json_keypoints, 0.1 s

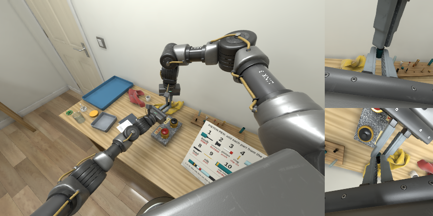R 599 -239 224, 1 0 -100, 31 95 0, 8. L 598 -237 193, 43 -90 0, -90 -43 0, 12. Base. Head -20 48. Camera 124 -27 750, 63 -23 -74, -34 -94 0
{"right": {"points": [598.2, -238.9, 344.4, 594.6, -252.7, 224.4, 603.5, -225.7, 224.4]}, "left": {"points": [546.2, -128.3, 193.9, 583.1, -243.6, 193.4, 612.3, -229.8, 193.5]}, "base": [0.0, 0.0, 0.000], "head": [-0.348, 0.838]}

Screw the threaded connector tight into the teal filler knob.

{"right": {"points": [598.6, -239.3, 344.7, 596.0, -249.4, 224.7, 602.6, -230.1, 224.7]}, "left": {"points": [546.3, -128.7, 194.3, 588.8, -241.4, 193.7, 607.1, -232.7, 193.8]}, "base": [0.1, 0.0, 0.000]}
